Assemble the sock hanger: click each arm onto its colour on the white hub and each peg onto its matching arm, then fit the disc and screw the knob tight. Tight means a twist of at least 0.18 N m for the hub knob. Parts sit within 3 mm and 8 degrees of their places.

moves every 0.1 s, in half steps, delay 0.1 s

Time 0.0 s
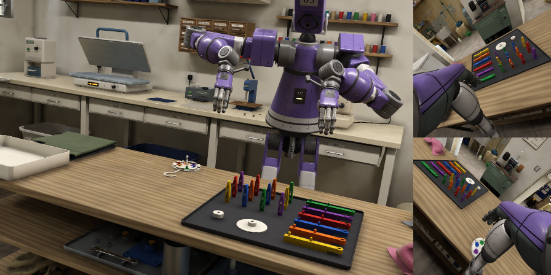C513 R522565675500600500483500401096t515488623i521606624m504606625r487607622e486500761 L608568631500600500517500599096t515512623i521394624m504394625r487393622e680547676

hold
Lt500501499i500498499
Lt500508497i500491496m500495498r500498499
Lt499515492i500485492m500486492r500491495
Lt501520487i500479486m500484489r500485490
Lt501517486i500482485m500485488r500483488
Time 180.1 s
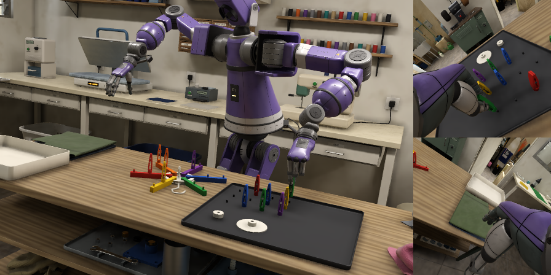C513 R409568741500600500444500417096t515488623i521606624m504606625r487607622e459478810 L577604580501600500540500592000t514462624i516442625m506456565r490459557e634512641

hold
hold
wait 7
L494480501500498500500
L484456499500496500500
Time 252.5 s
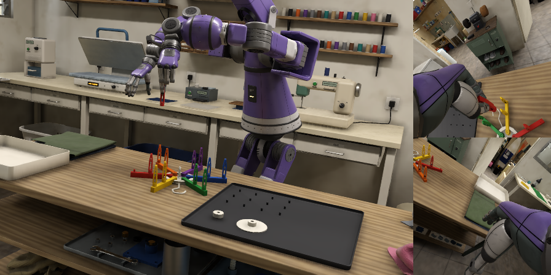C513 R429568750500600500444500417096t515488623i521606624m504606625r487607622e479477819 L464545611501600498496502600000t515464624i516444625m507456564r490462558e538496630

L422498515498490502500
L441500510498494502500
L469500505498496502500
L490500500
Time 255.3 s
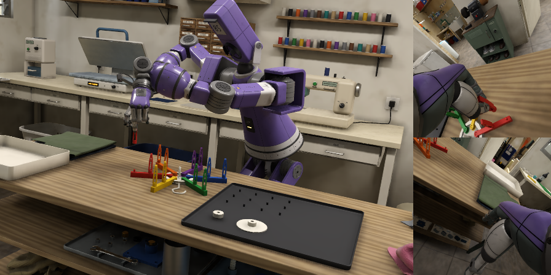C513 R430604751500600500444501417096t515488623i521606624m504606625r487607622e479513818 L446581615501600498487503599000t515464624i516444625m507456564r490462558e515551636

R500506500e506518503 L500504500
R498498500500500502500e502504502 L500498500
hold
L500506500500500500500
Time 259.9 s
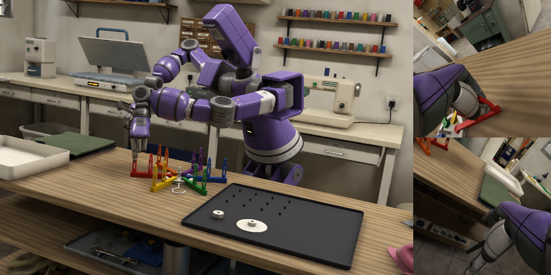C513 R429606750500600500444500417096t515488623i521606624m504606625r487607622e481517819 L447606615501600498486502599003t514466624i516441625m507456564r490462558e518563633

L500482500t500505500i499495500m500500502r500500501
L500468500t500511500i499488500m500500504r500499504
L500456500r500498506e499470496
L502452500t501507500i500493500m499500507r500498505e499464494
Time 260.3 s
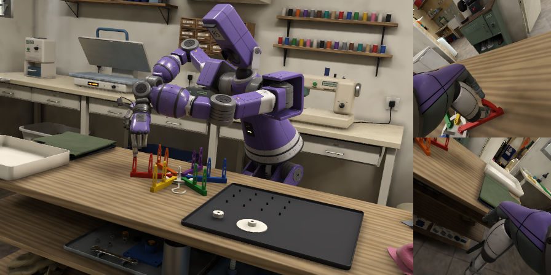C513 R429606750500600500444500417096t515488623i521606624m504606625r487607622e481517819 L447601615501600498486502599015t514474624i515433625m507456567r490462561e518561633

L502468500i500497500r500498503e501474496
L500490500m500500505r500499502
hold
hold
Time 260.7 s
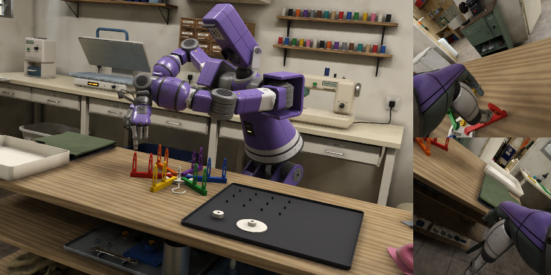C513 R429606750500600500444500417096t515488623i521606624m504606625r487607622e480516819 L447595615501600498486502599021t515479624i515428625m506457573r490460565e518556632

L500500500
Lt500503501i500495501m499500504
Lt500513502i500484502m499495523
Lt500524501i504475501m498472544
Lt500527499i506477499m498449544
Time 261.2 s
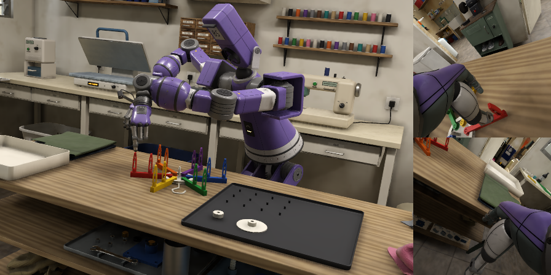C513 R429606750500600500444500417096t515488623i521606624m504606625r487607622e480516819 L447595615501600498486502599037t515487626i515416627m506455590r490460566e518556632

Lt500521497i506483497m500446526
Li505491498m503468506
Lm502484499
hold
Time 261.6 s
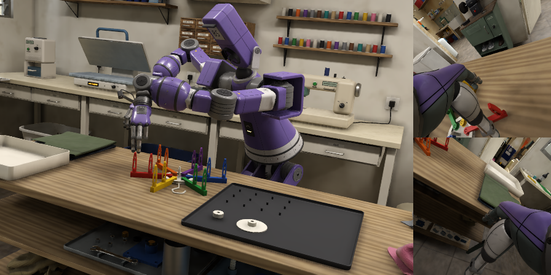C513 R429606750500600500444500417096t515488623i521606624m504606625r487607622e480516819 L447595615501600498486502599096t515512623i523395625m506399626r490460566e518556632

L502498498t500498501i501505501m500503500
L510484490500502500500t500492501i500511501m500511500e511486486
L522470477500504500500t500489501i500515501m500512500e525474470
L546474457500508500500t500487501i500512500m500512500e554480446
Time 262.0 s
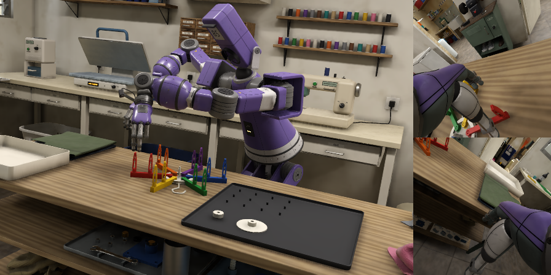C513 R429606750500600500444500417096t515488623i521606624m504606625r487607622e480516819 L449593614500600498487502599090t515508624i524403626m506403625r490460566e519554631

L568488437500512500500i500511500m500512500
L582496423502514500500i500511500m500512500
L589500418502516500500t500496498i500512500m500512500
L592500414502516500500t500492499i500505500m500505500e612502440
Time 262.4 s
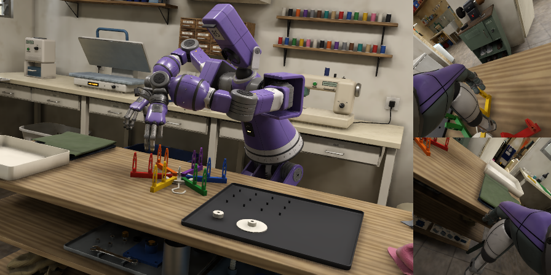C513 R429606750500600500444500417096t515488623i521606624m504606625r487607622e481517819 L464590600500600498496502600063t515497625i524419626m506418625r490460566e534553618

L592500414500516498500t500489500i500505500m500505500e607498454
L590498416500516498500t500488500e605500465
L590500416502516500500t500494500i500505499m500505499e606498474
L592502412502516500500t499500500i500501500m500501500e607502482
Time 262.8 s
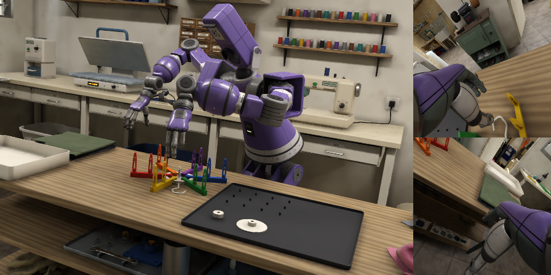C513 R429606750500600500444500417096t515488623i521606624m504606625r487607622e480516819 L483590582500600498509502600044t515484624i524425626m506425625r490460566e558553607

L592500414500516500500t499500500
L592500414500516500500t501489498i499504499m500504499r500500499
L590500416500516500500t501498500i500499500m500499500r500500501
L592502412500516500500t500500501
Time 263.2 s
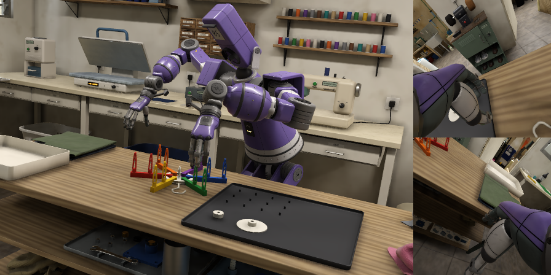C513 R429606750500600500444500417096t515488623i521606624m504606625r487607622e480516819 L503590563500600499521501598035t515478624i523428625m506428625r490460565e580554605

L592500414500516500500t500503501r500500501
L592504414502516500500
L592510414502516500500
L587524418500514500500
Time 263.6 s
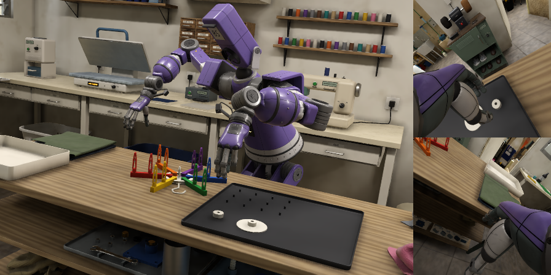C513 R429606750500600500444500417096t515488623i521606624m504606625r487607622e480516819 L523591545500600500533500594041t515481625i524425625m506425625r490460567e594553606

L580540424498514500500e523500506
L566560436498512500500
L549570454500508500500
L526570476500504500500
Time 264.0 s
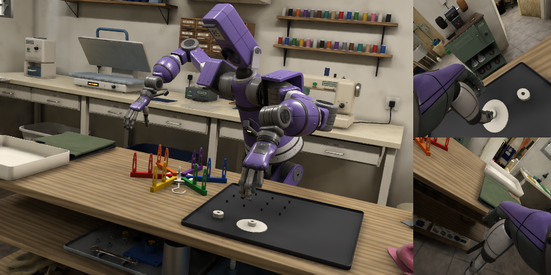C513 R429606750500600500444500417096t515488623i521606624m504606625r487607622e480516819 L539601530500600500542500591041t515481625i524425625m506425625r490460567e599554608

L510558492
L502532498
hold
hold
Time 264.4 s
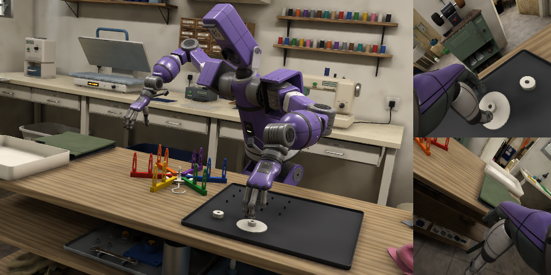C513 R429606750500600500444500417096t515488623i521606624m504606625r487607622e480516819 L542611527499600500543500590041t515481625i524425625m506425625r490460567e599558608

hold
L500514502t500494500i500505500m500505500
L500526502
L498530502500502498500t500494500i500505500m500505500
L498526500t500495500i500505500m500505500
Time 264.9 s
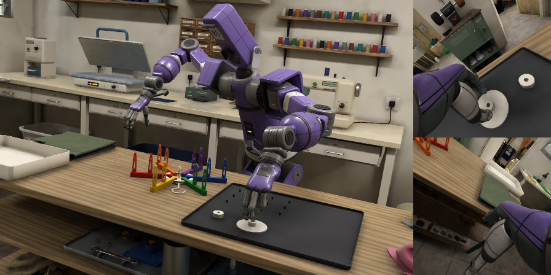C513 R429606750500600500444500417096t515488623i521606624m504606625r487607622e480516819 L542613528500600500543500590033t515476625i524429625m506429625r490460567e599558608

L500522500500500500500t500496500i500505500m500505500
L500512500t500495500i500505500m500505500
Lt500495500i500505500m500505500
Lt500495500i500505500m501505500
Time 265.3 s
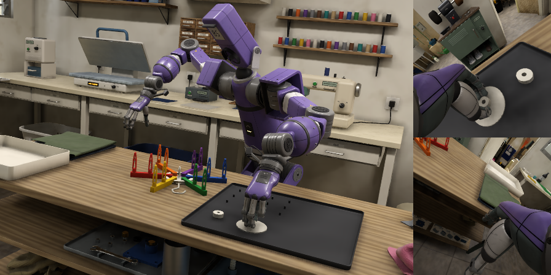C513 R429606750500600500444500417096t515488623i521606624m504606625r487607622e480516819 L542618528500600500543500590021t515471625i524435625m506435625r490460567e598560608

Lt500499500i500501500m501500500
L500502500t500490497i499505498m500504498r500500498
Lt502480493i498509497m499508496r500500497
Lt503474490i498512496m499512495r500500497
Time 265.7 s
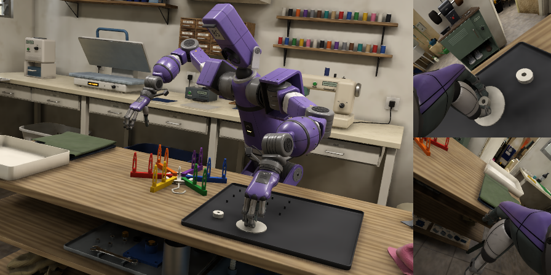C513 R429606750500600500444500417096t515488623i521606624m504606625r487607622e480516819 L542618528500600500543500590018t515470625i524437626m507437625r490460566e598560608

Lr500500497
L500500500i498514496m500512495r500500497
L500494500r500500497
L500486500i498514495r500500497
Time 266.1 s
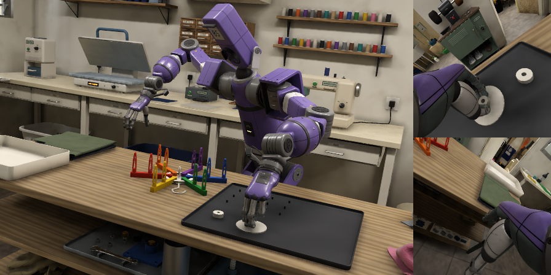C513 R429606750500600500444500417096t515488623i521606624m504606625r487607622e480516819 L542618528500600500543500590015t516467624i524437625m506437625r490460562e598560608

L500476500
L500472500t502475490i498513495m499512495r500499497
L500480500
Lt502478492i498510497m499511496r500499498
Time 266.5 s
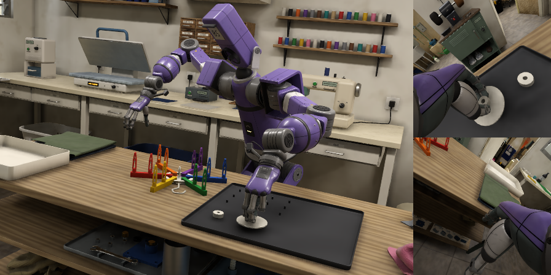C513 R429606750500600500444500417096t515488623i521606624m504606625r487607622e480516819 L541614528500600500543500590015t515468624i524438625m507437625r490459559e599559608

Lt502483494i498508497m499509496r500499498
hold
Lm500509496r500503501
Lr500502502
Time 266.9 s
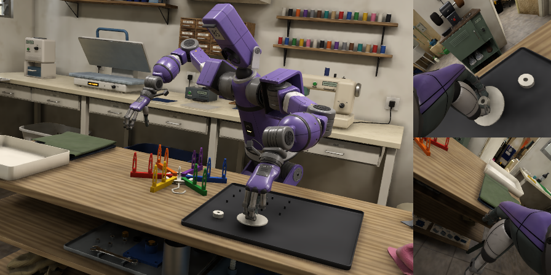C513 R429606750500600500444500417096t515488623i521606624m504606625r487607622e480516819 L541613528500600500543500590016t515468624i524438625m506437625r490458556e599558608

Lt502482494r500502502
Lr500502501
Lr500502501
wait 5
L497478504
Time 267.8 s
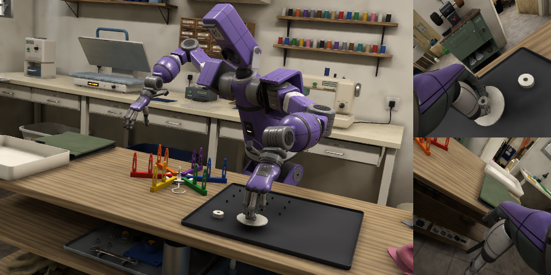C513 R429606750500600500444500417096t515488623i521606624m504606625r487607622e480516819 L541613528500600500543500590016t515468624i524438625m506437625r490462559e599558608

L494454511
L482434531
L466430555
L452438577
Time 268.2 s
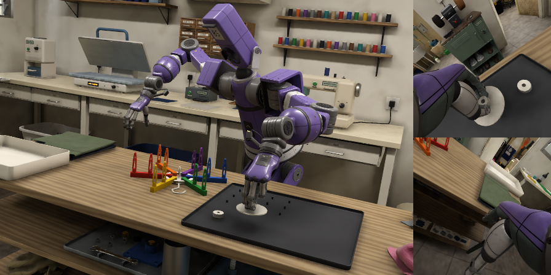C513 R429606750500600500444500417096t515488623i521606624m504606625r487607622e480516819 L540604531500600500543500590016t515468624i524438625m506437625r490462559e601556608

L443452594502500500500e514478502
L438468601e506486501
L435484607e492496497
L435496608
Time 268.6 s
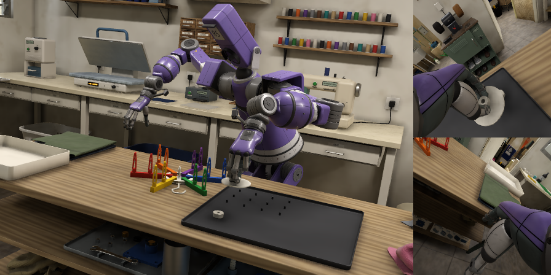C513 R429606751500600500444500417096t515488623i521606624m504606625r487607622e480516819 L528594550500600500543500590016t515468624i524438625m506437625r490462559e604552609

L435500608
L432502610
L433500608504500501500
L433500608
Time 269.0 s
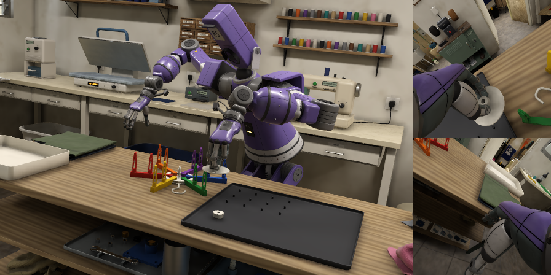C513 R429606750500600500444500417096t515488623i521606624m504606625r487607622e481517819 L514593573500600500543500590016t515468624i524438625m506437625r490462559e599554608

L435500608e429504488
L435500607e420504490
L435500605e410504495
L440504601
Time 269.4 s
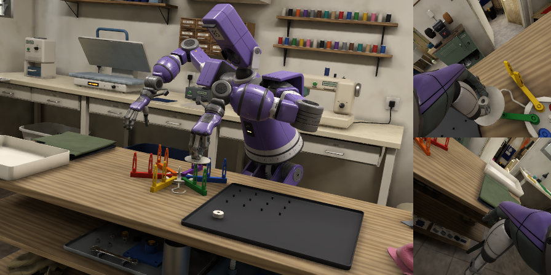C513 R429606750500600500444500417096t515488623i521606624m504606625r487607622e480516819 L499593597499600501543499590016t515468624i524438625m506437625r490462559e584555605

L446508590502500500500
L458524568
L472540542
L489550518
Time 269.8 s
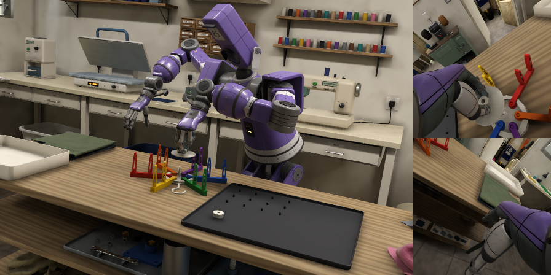C513 R429606751500600500444500417096t515488623i521606624m504606625r487607622e481516819 L488595616499600502543499590016t515468624i524438625m506437625r490462559e567558606

L497550506
L500532500
hold
hold
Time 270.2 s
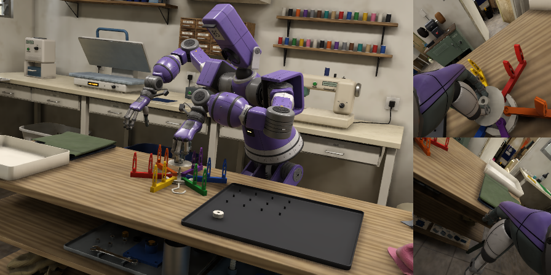C513 R429606750500600500444500417096t515488623i521606624m504606625r487607622e481516819 L486605618499600502543499590016t515468624i524438625m506437625r490462559e565563607

hold
L502506500502502500500
L502510500
L502510500
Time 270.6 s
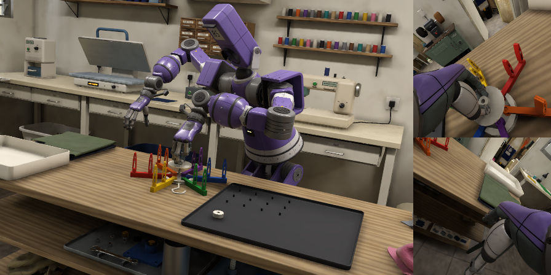C513 R429606750500600500444500417096t515488623i521606624m504606625r487607622e481516819 L486606618499600503544498590016t515468624i524438625m506437625r490462559e566563607

L500510500
L500510500
L500510500
hold
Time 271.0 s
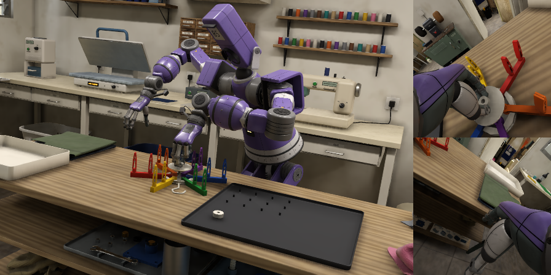C513 R429606750500600500444500417096t515488623i521606624m504606625r487607622e481516819 L486608618499600503544498590016t515468624i524438625m506437625r490462559e566564607

hold
hold
L500508500e500496500
L500514500
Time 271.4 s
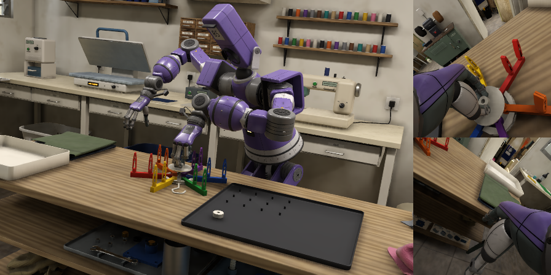C513 R429606750500600500444500417096t515488623i521606624m504606625r487607622e481516819 L486608618499600503544498590016t515468624i524438625m506437625r490462559e566565607

L500518500
L500520500
L500518500
L500514500
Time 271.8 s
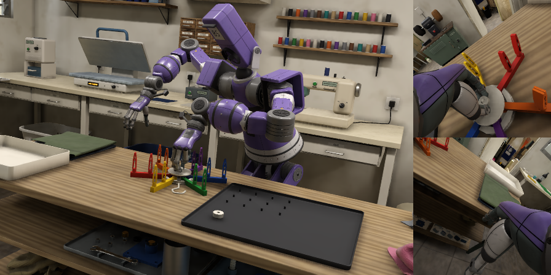C513 R429606750500600500444500417096t515488623i521606624m504606625r487607622e480516819 L486612618499600503544498590016t515468624i524438625m506437625r490462559e567565607

L500510500
L500508500
hold
hold
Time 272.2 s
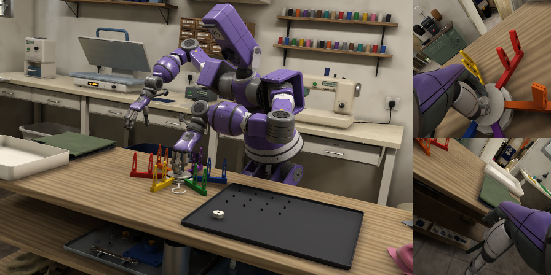C513 R429606750500600500444500417096t515488623i521606624m504606625r487607622e480516819 L486615618499600503544498590016t515468624i524438625m506437625r490462559e567567607

L500500500
hold
Lt501486496i499506498m500507497
Lt500495499i500502499m500502499
L500498500t500501500i500499500m500499500
Lt500501500i500499500m500499500
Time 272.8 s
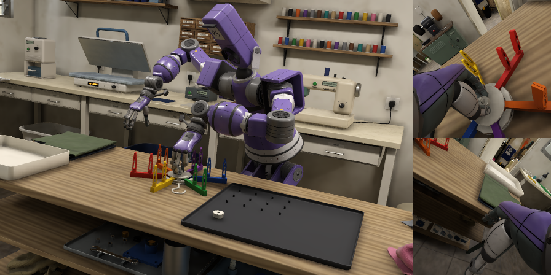C513 R429606750500600500444500417096t515488623i521606624m504606625r487607622e480516819 L486615618499600503544498590017t515469625i524437625m507437625r490462559e567567607

Lt500502500i500498500m500498500
Lt500502500i500498500m500498500
L500496500t500506500i500495500m500495500r500500501
L500478500t500508500i500492500m500492500r500499504
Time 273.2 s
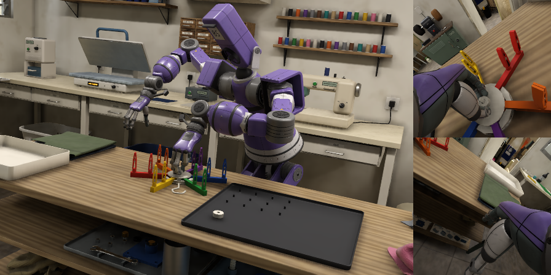C513 R429606750500600500444500417096t515488623i521606624m504606625r487607622e480516819 L486614618499600503544498590022t515472625i524435625m507434625r490462559e567567607

L500458500m500494500r500499504
L500442500r500499504
L503434494r500498504e499466494
L510434477e516462491
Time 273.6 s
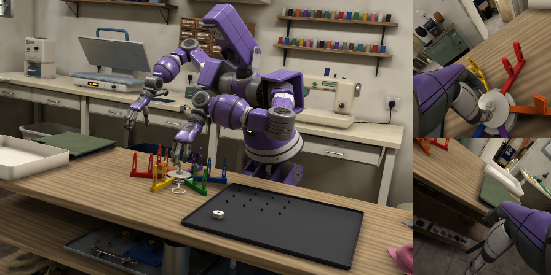C513 R429606750500600500444500417096t515488623i521606624m504606625r487607622e480516819 L486604618499600503544498590037t515479625i524427625m507427625r490461563e566564607

L518442454
L529460426
L537478403
L543492392498500500500
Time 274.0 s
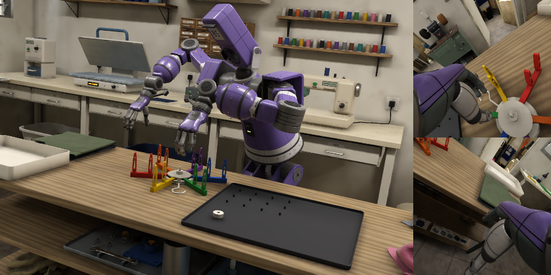C513 R429606751500600500444500417096t515488623i521606624m504606625r487607622e481516819 L491594606499600503544498590037t515479625i524427625m507427625r490460566e572557605

L543498392
L543500392e554488503
L543500390498498500500e546488504
L543500390e536492504
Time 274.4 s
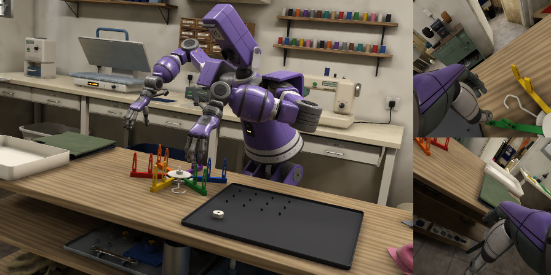C513 R429606750500600500444500417096t515488623i521606624m504606625r487607622e480516819 L501593582499600502544498590037t515479625i524427625m507427625r490460566e586555605

L543502394498500500500
L543502392
L543508390
L540522397
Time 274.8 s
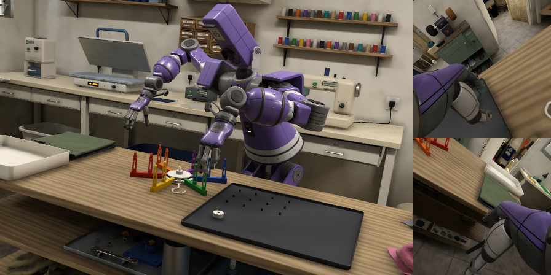C513 R429606750500600500444500417096t515488623i521606624m504606625r487607622e480516819 L510593559500600502543498590037t515479625i524427625m507427625r490460566e592554606

L539538403496500499500
L529554424
L519564447
L509562473e492516501
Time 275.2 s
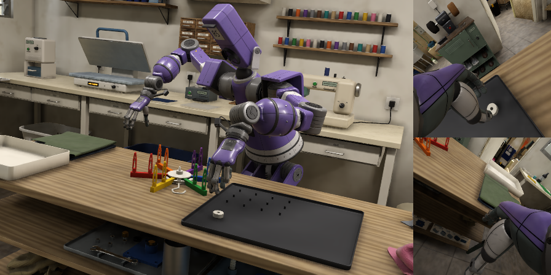C513 R429606750500600500444500417096t515488623i521606624m504606625r487607622e481516819 L518602540500600501543499590037t515479625i524427625m507427625r490460566e590557606

L501550492e498510502
L500528500
L500512500
hold
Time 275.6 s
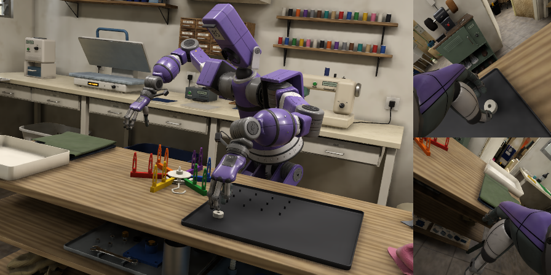C513 R429606750500600500444500417096t515488623i521606624m504606625r487607622e480516819 L519611538500600500543500590037t515479625i524427625m507427625r490460566e589559606

hold
L500512502
L500524502500498502500
L500530502
